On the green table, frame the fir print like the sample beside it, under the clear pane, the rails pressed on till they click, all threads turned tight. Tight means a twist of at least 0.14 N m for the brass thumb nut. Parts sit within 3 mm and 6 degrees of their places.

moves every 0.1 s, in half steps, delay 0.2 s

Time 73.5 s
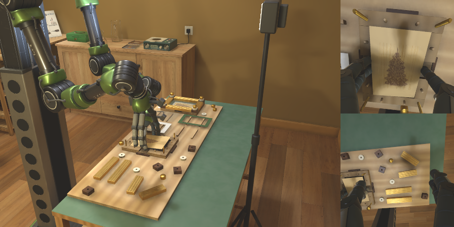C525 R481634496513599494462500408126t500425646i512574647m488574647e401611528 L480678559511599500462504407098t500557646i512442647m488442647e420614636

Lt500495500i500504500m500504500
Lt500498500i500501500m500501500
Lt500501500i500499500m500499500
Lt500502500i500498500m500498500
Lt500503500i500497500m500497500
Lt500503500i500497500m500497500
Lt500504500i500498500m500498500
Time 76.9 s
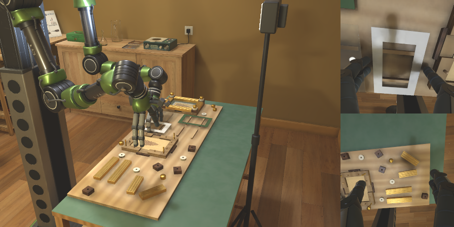C525 R481634496513599494462500408126t500425646i512574647m488574647e401611528 L483680601500600500462500407108t500563645i512438647m488438647e409616650

Lt500495500i500505500m500505500
L499500502500500500500t500499500i500506500m500506500
Lt500497501i500503501m500503501
Lt500493501i500504501m500504501
Lt500492501
L498496499t500492501i500504501m500504501
L498474499i500505501m500505501
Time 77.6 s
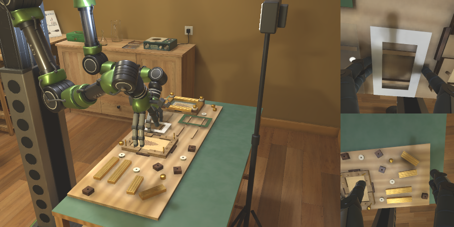C525 R481634496513599494462500408126t500425646i512574647m488574647e401611528 L483681601500600500462500407098t500558645i512442647m488442647e409616650

L498448495
L499412478
L496394453501500498500
L494408411500500494500
L490440374501500492500
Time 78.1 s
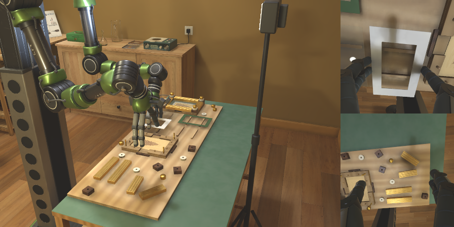C525 R481634496513599494462500408126t500425646i512574647m488574647e401611528 L483673599500600500462500407098t500557646i512442647m488442647e409616650

L489470346500500489500
L489492337500500489500
L489520346498500488500
L490546365498500490500
L491566407
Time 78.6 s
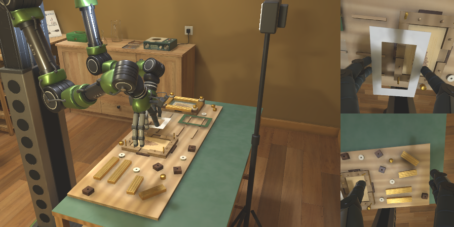C525 R481634496513599494462500408126t500425646i512574647m488574647e401611528 L481663574506600501462504407098t500557646i512442647m488442647e416616644

L495572446
L496556479
hold
hold
hold
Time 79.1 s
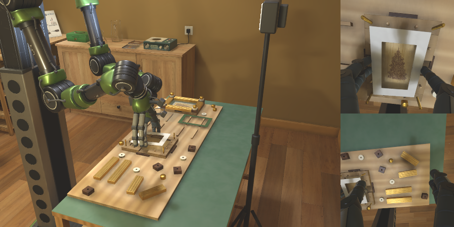C525 R481634496513599494462500408126t500425646i512574647m488574647e401611528 L480675559509600501463504407098t500557646i512442647m488442647e421614636

hold
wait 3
L499502502
L497504501
L497508501
L497512501
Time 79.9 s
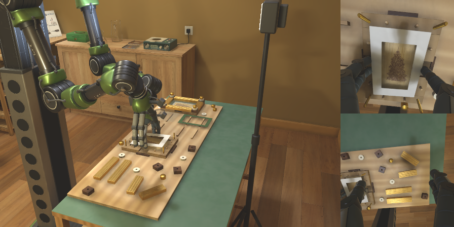C525 R481634496513599494462500408126t500425646i512574647m488574647e401611528 L480676559509600500463504407098t500557646i512442647m488442647e421614636

L497510503
L497506503
L497504503
L497504503
L497504503
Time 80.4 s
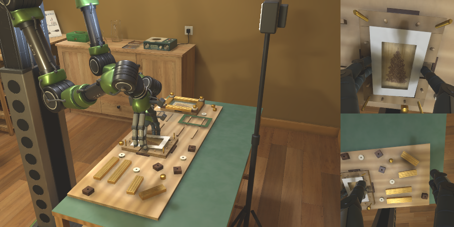C525 R481634496513599494462500408126t500425646i512574647m488574647e401611528 L480678559509600501463504407098t500557646i512442647m488442647e421614636

hold
hold
Lt500495500i500504500m500504500
Lt500498500i500501500m500501500
Lt500501500i500499500m500499500
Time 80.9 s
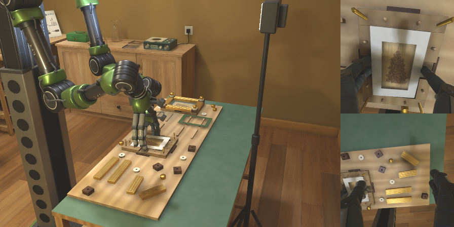C525 R481634496513599494462500408126t500425646i512574647m488574647e401611528 L480678559509600500463504407098t500557646i512442647m488442647e420614637

Lt500502500i500498500m500498500
Lt500503500i500497500m500497500
Lt500503500i500496500m500496500
Lt500504500i500498500m500498500
hold
hold
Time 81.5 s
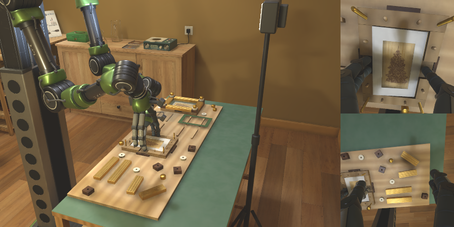C525 R481634496513599494462500408126t500425646i512574647m488574647e401611528 L480678559509600500463504407106t500561645i512438647m488438647e420614637

hold
L501478503
L509458510
L533446536
L561448565499500502500
L587460591500500504500
L604474607500500506500
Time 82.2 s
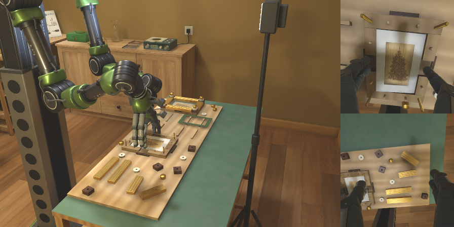C525 R481634496513599494462500408126t500425646i512574647m488574647e401611528 L481674560510600500462504407108t500563645i512438647m488438647e420614637

L612484615
L613492617500500506500
L615492618500500504500
L613494617501500507500
L615494618
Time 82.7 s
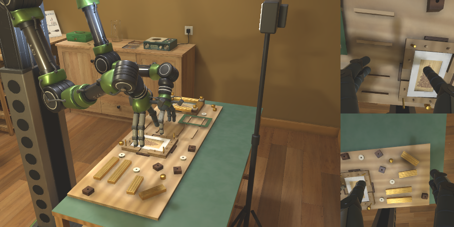C525 R481634496513599494462500408126t500425646i512574647m488574647e401611528 L500669579506600500462502407108t500563645i512438647m488438647e428613639

L613496617502500505500
L610502614500500504500
L603510606500500506500
L581522586500500504500
L558528564
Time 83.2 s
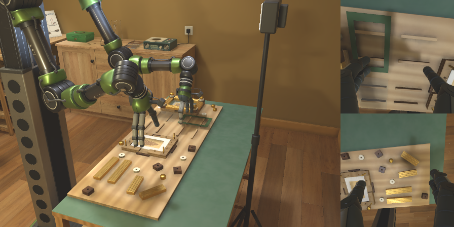C525 R481634496513599494462500408126t500425646i512574647m488574647e401611528 L523668601502600500462501407108t500563645i512438647m488438647e444607641

L532524537
hold
hold
hold
hold
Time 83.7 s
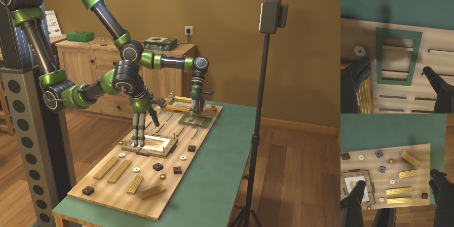C525 R481634496513599494462500408126t500425646i512574647m488574647e401611528 L534673614500600500462500407108t500563645i512438647m488438647e457601643

L499520497
L497538497
L497548497
L496544498
L498528499
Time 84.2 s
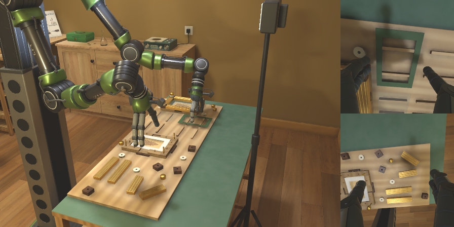C525 R481634496513599494462500408126t500425646i512574647m488574647e401611528 L534675613500600500462500407108t500563645i512438647m488438647e458601643

Lt500495500i500504500m500504500
Li500505500m500505500
Lt500495500i500505500m500505500
Lt500495500i500505500m500505500
Lt500499500i500506500m500501500
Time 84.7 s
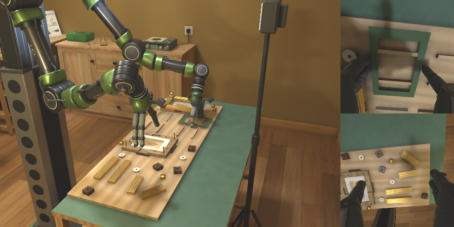C525 R481634496513599494462500408126t500425646i512574647m488574647e401611528 L534681613500600500462500407104t500561645i512439647m488439646e459599643

Lt500496501i500503501m500503501
Lt500493501i500504501m500505501
hold
L497496501i500505501m500506501
L496476498
L488452493i500506501
L468430469501500498500
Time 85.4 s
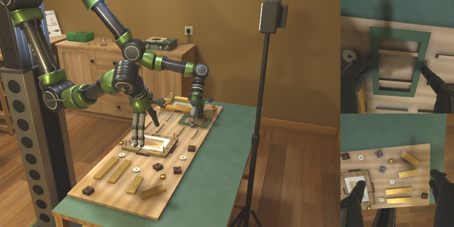C525 R481634496513599494462500408126t500425646i512574647m488574647e401611528 L534681613500600500462500407098t500557645i512442646m488442647e459599643

L440424442
L412438415500500496500
L391458398500500496500
L381478387500500496500
L379490381500500496500
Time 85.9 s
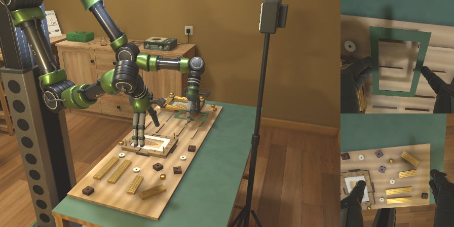C525 R481634496513599494462500408126t500425646i512574647m488574647e401611528 L528670606501600501462501407098t500557645i512442647m488442647e450605641

L379496381498500495500
L379500381498500495500
L378502383498500495500
L378504383498500495500
L381514387498500495500
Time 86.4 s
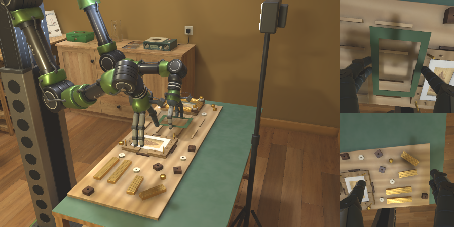C525 R481634496513599494462500408126t500425646i512574647m488574647e401611528 L505668584505600501462503407098t500557645i512442647m488442647e431612638

L390524395500500496500
L416540421
L443548450499500497500
L471540477
L487524490
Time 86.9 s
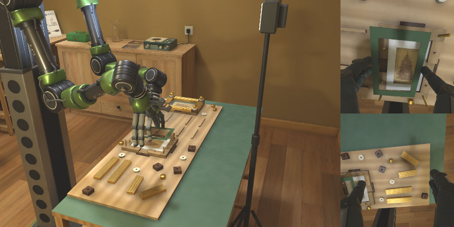C525 R481634496513599494462500408126t500425646i512574647m488574647e401611528 L484671562509600501463504407098t500557645i512442647m488442647e422614637

hold
hold
hold
hold
L499500502
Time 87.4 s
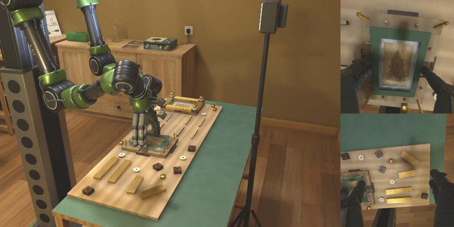C525 R481634496513599494462500408126t500425646i512574647m488574647e401611528 L480676559509600500463504407098t500557645i512442647m488442647e421614636

L499502502499500502500
L499506502
L499510502
L498510504
L497506503
hold
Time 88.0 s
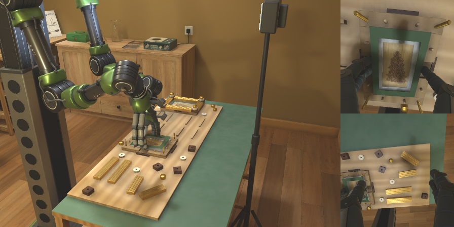C525 R481634496513599494462500408126t500425646i512574647m488574647e401611528 L480677559508600500463503407098t500557645i512442647m488442647e421614636

L495502502
hold
hold
hold
Lt500495501i500504501m500504501
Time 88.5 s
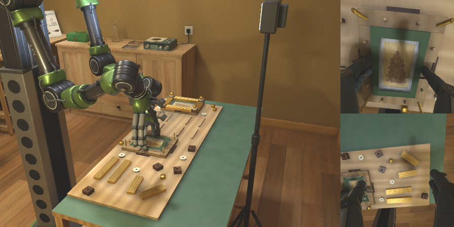C525 R481634496513599494462500408126t500425646i512574647m488574647e401611528 L480678559508600500463503407098t500557645i512442647m488442647e421614636

Lt500498500i500501500m500501500
Lt500501500i500499500m500499500
Lt500502500i500498500m500498500
Lt500504500i500497500m500497500
Lt500504500i500496500m500496500
Lt500504500i500498500m500498500
hold
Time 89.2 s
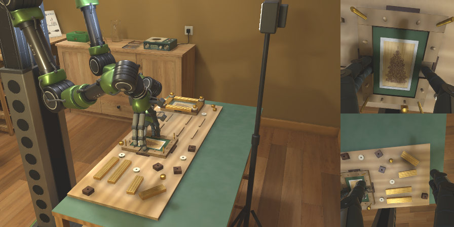C525 R481634496513599494462500408126t500425646i512574647m488574647e401611528 L480678559508600500463503407104t500560645i512439647m488439647e421614636

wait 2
L501476509
L502454520
L512444559
L520448602499502502500
L527464642500502504500
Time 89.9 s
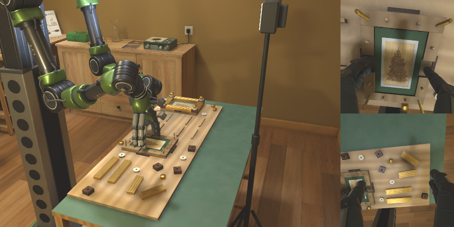C525 R481634496513599494462500408126t500425646i512574647m488574647e401611528 L480676560508600500463503407109t500564645i512438647m488438647e420614637

L531476663500502506500
L533488673501500507500
L534492675501500507500
L534496675501500507500
L533498674501500507500
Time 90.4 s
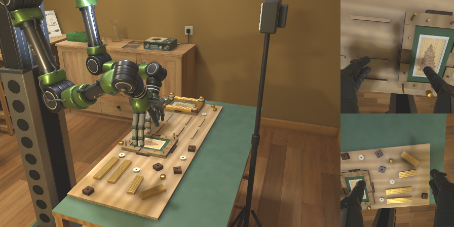C525 R481634496513599494462500408126t500425646i512574647m488574647e401611528 L485669584506600499462501408109t500564645i512438647m488438647e415616646

L531502672501500507500
L530510665501500507500
L526524635
L519532599
L510528559
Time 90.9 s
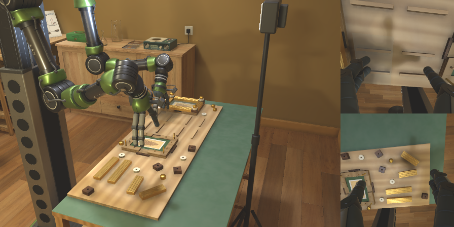C525 R481634496513599494462500408126t500425646i512574647m488574647e401611528 L492668617501600499462499408109t500564645i512438647m488438647e413616650

hold
hold
L498502504
hold
hold
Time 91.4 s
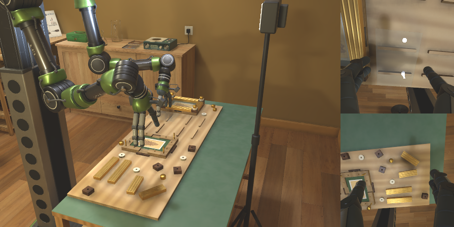C525 R481634496513599494462500408126t500425646i512574647m488574647e401611528 L494673630500600499462499408109t500564645i512438647m488438647e415616651

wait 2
L497516501
L496534500503500499500
L496546500
L496544500
L497530501500500500500
